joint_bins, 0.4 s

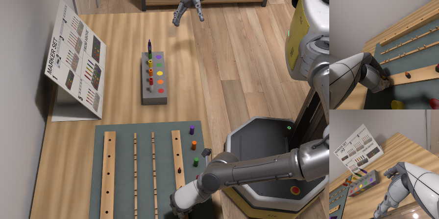R joints 30 81 -40 117 -87 28 -104, 526 -186 139, -2 90 -43, 91 -16 -38, 104, tips 9 -10 133, 25 112 135, 6 113 135, -11 113 131. L joints 92 110 -124 103 -117 31 -118, 466 619 36, 0 0 -100, -86 -51 0, 0, tips 17 -39 134, 17 -63 135, 7 -47 75, -11 -44 66. Torso joints 660. Base. Camera 460 1104 1145, 8 -62 -78, -99 -13 0

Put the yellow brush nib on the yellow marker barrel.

128 128 128 128 128 128 128 255 128 128 128 128 128 128 128 128 128 128 128 128 133 137 137 133 141 139 109 1 128 128 128 128 128 128 128 128 127 128 127 128 128 128 128 128
